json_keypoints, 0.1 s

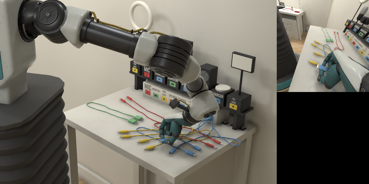R 232 -457 29, -25 31 -92, 79 62 -1, 4, tips 19 32 108, 18 58 109, 6 43 64, -10 41 57, -21 41 53. Base. Camera -1067 -713 809, 88 24 -41, 26 -96 1
{"arm": {"points": [261.5, -494.4, 139.5, 222.2, -464.6, 29.5, 240.9, -449.9, 29.4], "thumb": [19.0, 31.9, 107.5], "index": [18.1, 58.0, 109.2], "middle": [6.4, 43.3, 64.3], "ring": [-9.5, 40.8, 57.5], "little": [-21.4, 40.5, 52.5]}, "base": [0.0, 0.0, 0.000]}

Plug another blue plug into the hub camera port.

{"arm": {"points": [286.8, -494.1, 142.2, 253.6, -457.1, 32.5, 270.9, -447.1, 32.5], "thumb": [19.0, 44.9, 99.5], "index": [21.5, 42.9, 100.2], "middle": [6.4, 43.2, 63.2], "ring": [-9.6, 41.1, 56.8], "little": [-21.1, 40.7, 52.5]}, "base": [0.0, -0.1, 0.000]}
